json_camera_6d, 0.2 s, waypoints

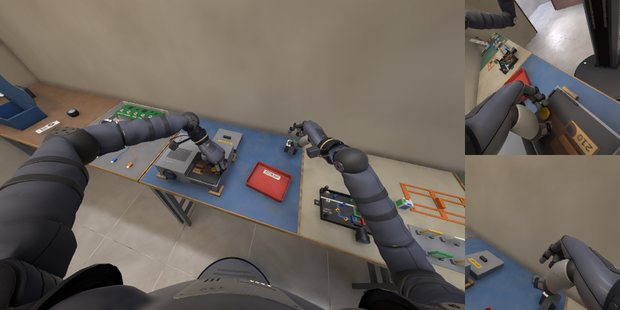R 223 -70 591, -38 9 92, 4 -99 11, 16, tips 15 25 125, 15 68 126, 6 44 75, -10 40 66, -22 39 59. L -79 60 665, 0 64 77, -82 -44 37, 30, tips 15 -24 125, 24 -69 125, 7 -69 125, -10 -41 66, -22 -39 59. Base. Head 4 50. Camera 632, 0 -64 -77
{"right": {"position": [0.223, -0.070, 0.591], "rotation": [-0.926, -0.077, -0.370, 0.036, -0.993, 0.115], "gripper": 0.016, "thumb": [0.015, 0.025, 0.125], "index": [0.015, 0.068, 0.126], "middle": [0.006, 0.044, 0.075], "ring": [-0.010, 0.040, 0.066], "little": [-0.022, 0.039, 0.059]}, "left": {"position": [-0.079, 0.060, 0.665], "rotation": [-0.574, 0.631, -0.522, -0.819, -0.441, 0.367], "gripper": 0.030, "thumb": [0.015, -0.024, 0.125], "index": [0.024, -0.069, 0.125], "middle": [0.007, -0.069, 0.125], "ring": [-0.010, -0.041, 0.066], "little": [-0.022, -0.039, 0.059]}, "base": [0.000, 0.000, 0.000], "head": [0.073, 0.877]}

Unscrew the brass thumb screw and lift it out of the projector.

{"right": {"position": [0.223, -0.070, 0.591], "rotation": [-0.925, -0.077, -0.371, 0.037, -0.993, 0.115], "gripper": 0.016, "thumb": [0.015, 0.025, 0.125], "index": [0.016, 0.068, 0.126], "middle": [0.006, 0.044, 0.075], "ring": [-0.010, 0.040, 0.066], "little": [-0.021, 0.039, 0.059]}, "left": {"position": [-0.079, 0.061, 0.664], "rotation": [-0.888, 0.352, -0.296, -0.460, -0.684, 0.566], "gripper": 0.030, "thumb": [0.015, -0.024, 0.125], "index": [0.024, -0.069, 0.125], "middle": [0.007, -0.069, 0.125], "ring": [-0.010, -0.041, 0.066], "little": [-0.021, -0.040, 0.059]}, "base": [0.000, 0.000, 0.000], "head": [0.073, 0.876]}
